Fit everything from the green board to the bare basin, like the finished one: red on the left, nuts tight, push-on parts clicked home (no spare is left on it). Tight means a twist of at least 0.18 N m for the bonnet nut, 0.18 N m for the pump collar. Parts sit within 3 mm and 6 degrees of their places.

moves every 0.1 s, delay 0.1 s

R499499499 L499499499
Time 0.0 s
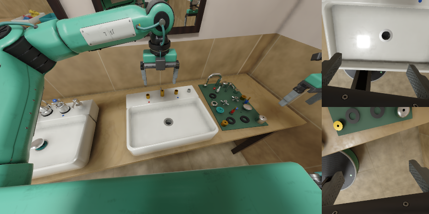C550 R637581326499600500600501508110e648504236 L500569345500600499600500507110e409529326

B501496501
B504487504
B508474509
B512461514
B516451517
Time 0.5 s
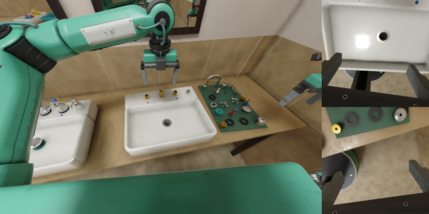C550 R637581327499600500600501508110e650504237 L500569346500600499600500507110e411529326

B518444519
R501500499 B519441519
B519440520
B518443519
B516450517
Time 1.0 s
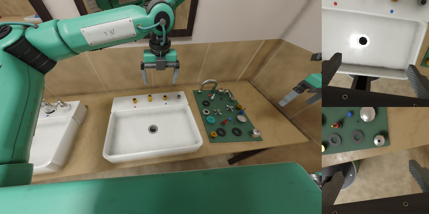C550 R636582326499600499600501508110e648504236 L500569345499600499600501507110e408529326

B513459514
B510469511
B505482507
hold
hold
